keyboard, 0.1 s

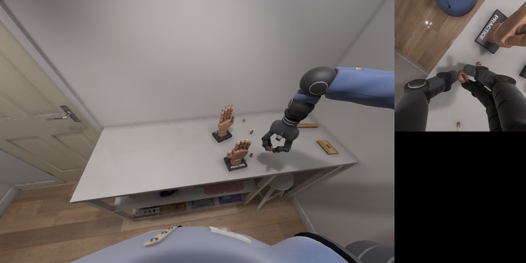R 386 567 392, 1 100 -3, -69 2 73, 6, tips 0 -15 177, 15 15 178, -15 13 178. Base. Camera 1608, 0 75 67, 100 1 0

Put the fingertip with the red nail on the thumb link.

> a10 r19 q5 x6
